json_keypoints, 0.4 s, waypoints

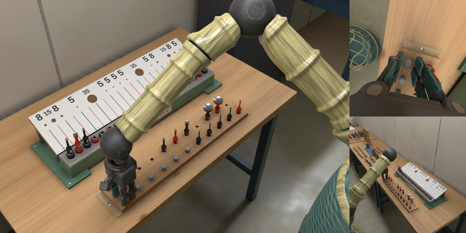R 698 116 55, 0 1 -100, 97 -24 0, 30. Base. Camera 219 600 1043, 37 -61 -70, -85 -53 0
{"arm": {"points": [697.9, 115.0, 174.7, 673.6, 121.8, 54.7, 722.5, 109.6, 54.7]}, "base": [0.0, 0.0, 0.000]}

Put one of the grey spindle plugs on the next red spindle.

{"arm": {"points": [698.1, 114.8, 164.3, 673.9, 121.7, 44.2, 722.8, 109.4, 44.3]}}
